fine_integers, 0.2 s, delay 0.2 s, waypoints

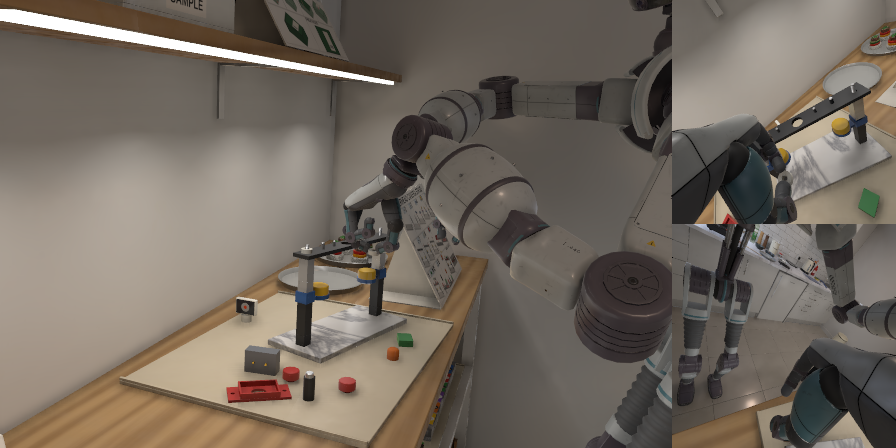R 475 -17 1031, 0 0 -100, -69 72 0, 17, tips 22 32 153, 23 84 154, 9 54 92. L 587 287 1036, -6 -1 -100, -96 26 5, 5, tips 24 -38 133, 27 -73 136, 9 -55 81. Base. Camera 304 1468 1327, 28 -94 -19, -95 -30 5
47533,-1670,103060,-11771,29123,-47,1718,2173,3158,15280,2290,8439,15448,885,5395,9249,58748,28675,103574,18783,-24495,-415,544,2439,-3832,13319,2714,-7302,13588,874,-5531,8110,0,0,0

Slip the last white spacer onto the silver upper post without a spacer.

47548,-1700,103205,-11757,29098,-34,1681,2098,3119,15280,2277,8489,15430,881,5368,9233,60448,18587,105297,18046,-24812,-518,0,2453,-4176,13168,2774,-6932,13431,874,-5432,8231,31,1,0
